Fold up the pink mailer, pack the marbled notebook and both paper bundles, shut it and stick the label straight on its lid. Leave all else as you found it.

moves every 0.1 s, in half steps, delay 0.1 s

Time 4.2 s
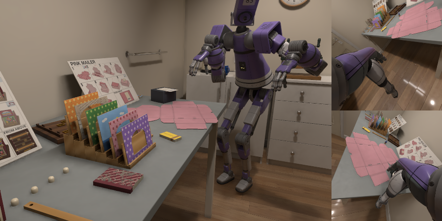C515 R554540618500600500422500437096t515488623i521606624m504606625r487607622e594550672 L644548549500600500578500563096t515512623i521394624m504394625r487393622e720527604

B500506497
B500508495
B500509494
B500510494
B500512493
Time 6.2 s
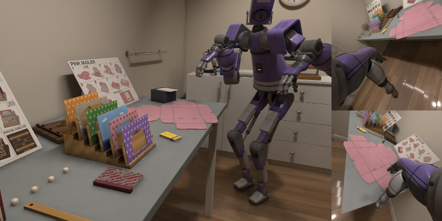C515 R564540603500600500413500451096t515488623i521606624m504606625r487607622e612550650 L641548520500600500587500549096t515512623i521394624m504394625r487393622e725527562

B501533479
B501535479
B501535478
B501536476
B501537476
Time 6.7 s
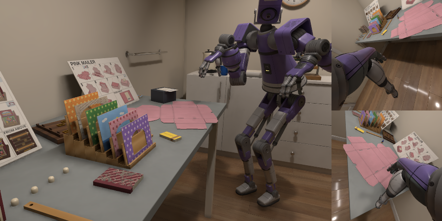C515 R567540596500600500409500458096t515488623i521606624m504606625r487607622e620550638 L638548507500600500591500542096t515512623i521394624m504394625r487393622e724527542

B501537476
B501538476
B501539475
B501540474
B502540474
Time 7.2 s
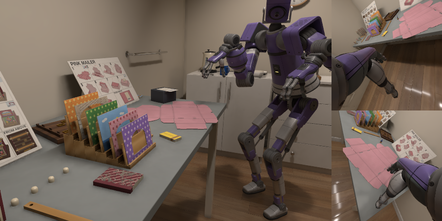C515 R571540587500600500406500467096t515488623i521606624m504606625r487607622e627550625 L633548492500600500594500533096t515512623i521394624m504394625r487393622e722527519

B502541474
B501540474
B501541474
B501542473
B501541474
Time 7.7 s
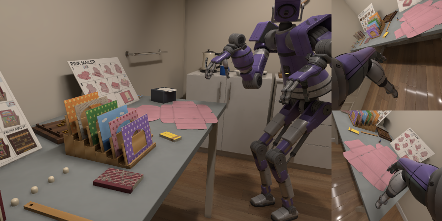C515 R573540578500600500403500476096t515488623i521606624m504606625r487607622e633550609 L626548477500600500597500524096t515512623i521394624m504394625r487393622e717527494

B502542473
B502542473
B502542473
B501541473
B501541474
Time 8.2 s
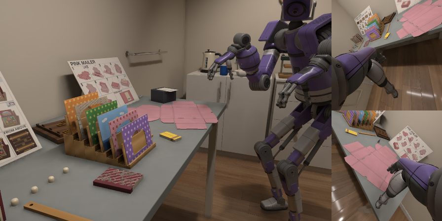C515 R575540567500600500401500486096t515488623i521606624m504606625r487607622e637550593 L617548462500600500599500514096t515512623i521394624m504394625r487393622e710527470

B501541473
B501541474
B502541474
B502539475
B501539474
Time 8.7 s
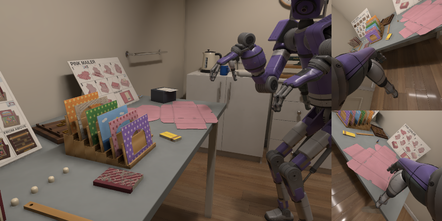C515 R576539557500600500400500496096t515488623i521606624m504606625r487607622e640550577 L607548448500600500600500504096t515512623i521394624m504394625r487393622e700527447

B501539475
B501538476
B501537476
B501537476
B501536477
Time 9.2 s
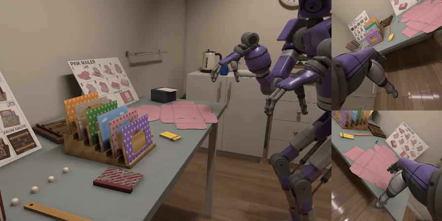C515 R576540548500600500400500505096t515488623i521606624m504606625r487607622e642550561 L597548436500600500600500495096t515512623i521394624m504394625r487393622e689527426

B501536477
B501535478
B501534478
B501533479
B501531480
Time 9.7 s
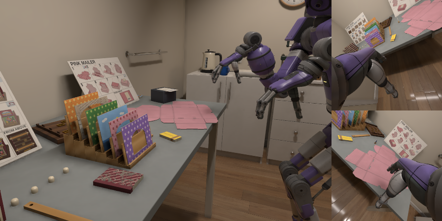C515 R575540539500600500401500514096t515488623i521606624m504606625r487607622e641550547 L586548426500600500599500486096t515512623i521394624m504394625r487393622e677527409

B501531480
B501529481
B501528482
B501527483
B501525484
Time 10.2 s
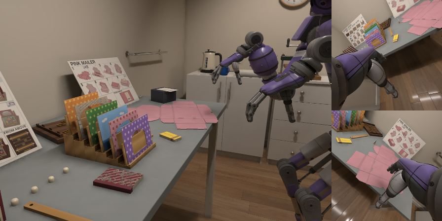C515 R573540532500600500402500521096t515488623i521606624m504606625r487607622e640550534 L576548418500600500598500479096t515512623i521394624m504394625r487393622e666527394

B500524485
B500523485
B500521486
B501520487
B501519488
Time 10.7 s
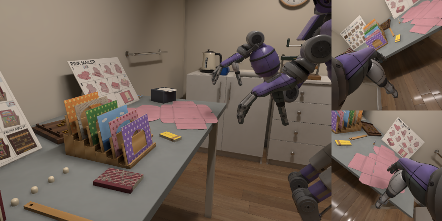C515 R572539526500600500404500527096t515488623i521606624m504606625r487607622e639550525 L568548413500600500596500473096t515512623i521394624m504394625r487393622e657527384

B500517489
B500515490
B500514491
B500513492
B500511493
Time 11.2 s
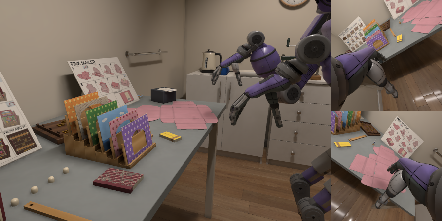C515 R570539522500600500405500530096t515488623i521606624m504606625r487607622e638550518 L563548409500600500595500470096t515512623i521394624m504394625r487393622e650527376

B500509494
B500507495
B500506496
B501505497
hold
